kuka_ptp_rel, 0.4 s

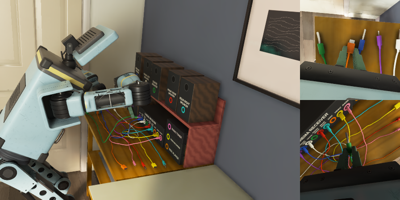R joints 132 18 -97 112 -100 93 -62, 477 -54 928, 33 -16 -93, -43 -90 0, 11. L joints 114 72 -108 129 58 -90 142, 385 400 775, 7 37 -93, 98 -18 0, 17. Torso joints 362. Base. Camera -69 -1401 1537, 41 85 -33, 91 -40 9

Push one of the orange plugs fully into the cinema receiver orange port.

R: PTP_REL {A1 -5.19, A2 -10.42, A3 -2.35, A4 -14.37, A5 -5.73, A6 -7.64, A7 -15.23}
R: GRIP(0.2)
L: GRIP(0.3)
